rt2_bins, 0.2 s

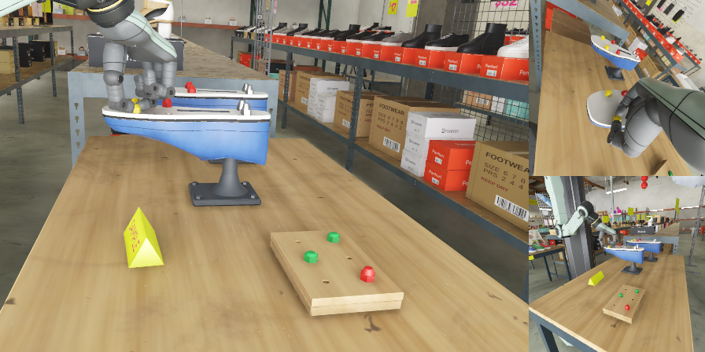R 184 349 154, 0 0 -100, -44 90 0, 2, tips 22 40 127, 24 70 130, 8 52 85, -14 48 75. Base. Camera 932 64 297, -77 56 -29, 57 82 6

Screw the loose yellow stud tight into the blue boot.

0 129 127 128 127 128 68 255 128 130 128 128 128 128 128 128 126 128 128 127 128 128 128
